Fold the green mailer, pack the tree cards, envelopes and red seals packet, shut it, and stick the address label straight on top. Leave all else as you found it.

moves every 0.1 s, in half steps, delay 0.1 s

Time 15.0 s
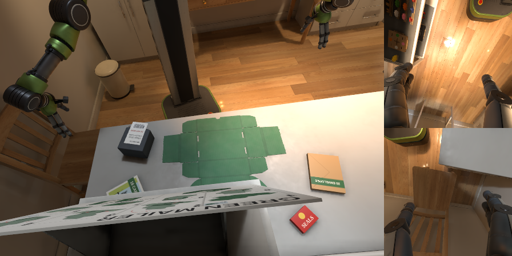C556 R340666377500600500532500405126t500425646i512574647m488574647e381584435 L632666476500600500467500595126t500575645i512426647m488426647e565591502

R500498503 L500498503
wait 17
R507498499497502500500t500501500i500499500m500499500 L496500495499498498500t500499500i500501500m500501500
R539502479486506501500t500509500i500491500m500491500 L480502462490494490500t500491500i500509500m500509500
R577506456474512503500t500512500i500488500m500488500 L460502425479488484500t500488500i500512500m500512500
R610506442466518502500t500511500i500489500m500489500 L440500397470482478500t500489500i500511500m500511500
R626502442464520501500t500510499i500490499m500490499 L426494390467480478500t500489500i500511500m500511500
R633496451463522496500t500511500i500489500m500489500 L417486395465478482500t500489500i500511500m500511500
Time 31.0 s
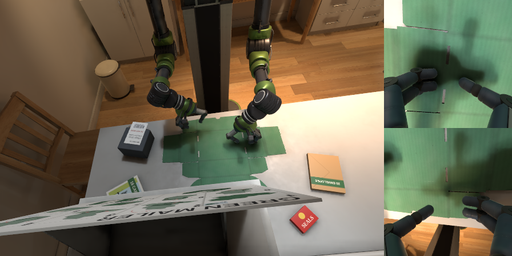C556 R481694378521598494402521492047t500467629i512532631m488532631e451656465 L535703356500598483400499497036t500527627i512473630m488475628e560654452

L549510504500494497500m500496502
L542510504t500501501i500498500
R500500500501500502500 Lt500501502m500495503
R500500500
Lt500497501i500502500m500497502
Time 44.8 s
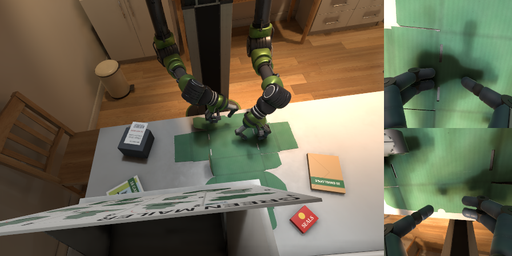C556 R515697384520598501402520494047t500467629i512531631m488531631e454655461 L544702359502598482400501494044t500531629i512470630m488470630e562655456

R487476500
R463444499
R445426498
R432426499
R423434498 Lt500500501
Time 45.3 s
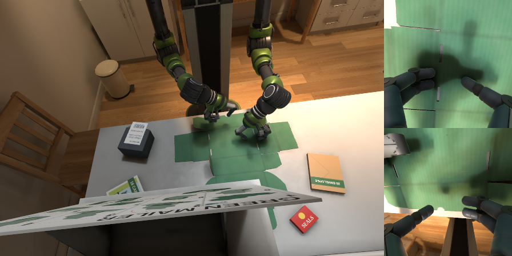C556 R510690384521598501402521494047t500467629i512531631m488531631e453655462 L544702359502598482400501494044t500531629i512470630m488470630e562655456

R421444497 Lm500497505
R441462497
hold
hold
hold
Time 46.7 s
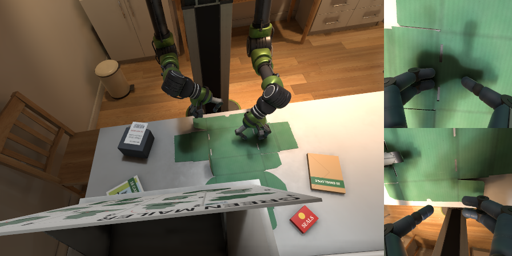C556 R498681383520598501402520494047t500467629i512531631m488531631e452655462 L544702359502598482400501494044t500531630i512470630m488470631e562655456

R413546498
R416554498
R442568501
R470576504500500500500
R494574505 Lm500497503
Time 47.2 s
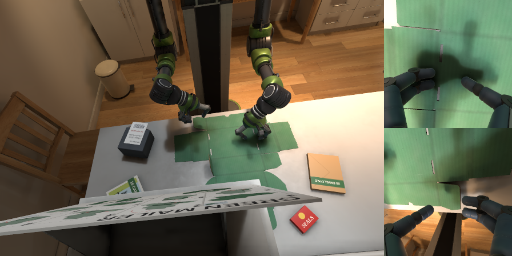C556 R483692382521598501402521494047t500467629i512531631m488531631e451656466 L544702359502598482400501494044t500531629i512470630m488470631e562655456

R504562505
R514540504
R520518502
R518496501
R511480501 Lm500497504
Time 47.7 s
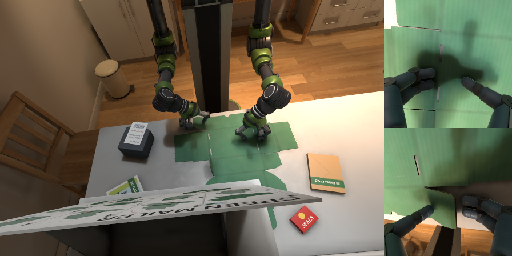C556 R484702383521598501402521494047t500467629i512531631m488531631e451656467 L544702359502598482400501494044t500531629i512470630m488470630e562655456

R508466501
R510458502
R517454502
R523456502
R527458501
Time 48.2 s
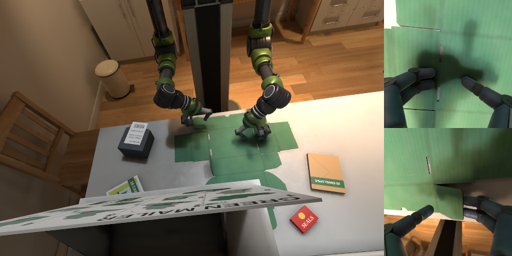C556 R487694383521598501402521494047t500467629i512531631m488531631e451656466 L544702359502598482400501494044t500531629i512470630m488470630e562655456

R530460502
R534464504
R539468504
R544474503
R549478504
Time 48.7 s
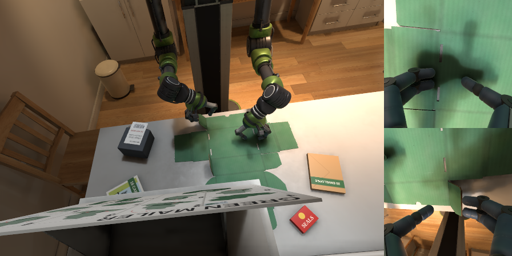C556 R494687383520598501402520494048t500467629i512532631m488532631e452656464 L544702359502598482400501494044t500531629i512470630m488470630e562655456

R554492503
R558506505
R558522505
R558532505
R555540504
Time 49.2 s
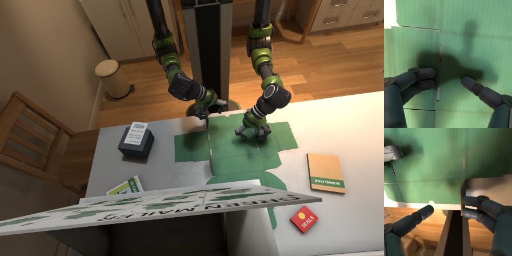C556 R505687384520598501402520494047t500467629i512532631m488532631e453655463 L544702359502598482400501494044t500531629i512470630m488470630e562655456

R552546504
R547554503
R539554504 Lt500500501
R525540503
R510516502
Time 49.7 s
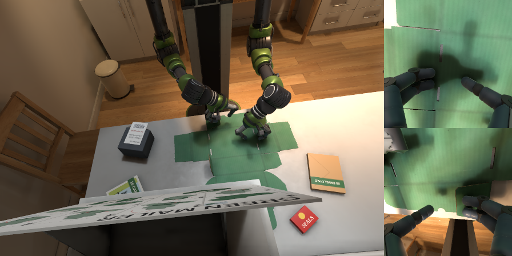C556 R515697385520598501402520494047t500467629i512532631m488532631e453655462 L544702359502598482400501494044t500531629i512470630m488470630e562655456

R487476500
R466444499 Lt500501501
R446426497
R433426497
R422434496
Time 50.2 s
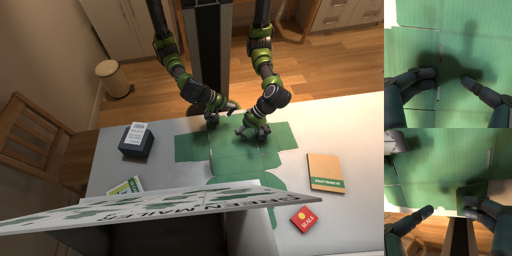C556 R510690384521598501402521494047t500467629i512532631m488532631e453655463 L544702359501598482400500494044t500531630i512470630m488470630e562655456

R419444496
R439462498
Lt500501500
Lm500497504
hold
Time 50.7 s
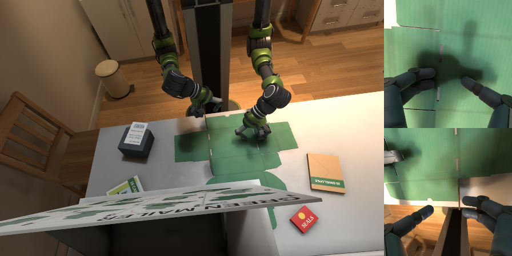C556 R498681384521598501402521494047t500467629i512532631m488532631e452656463 L544702359501598482400500494044t500531630i512470630m488470630e562655456

hold
hold
R472502479
R444504456
R419504435
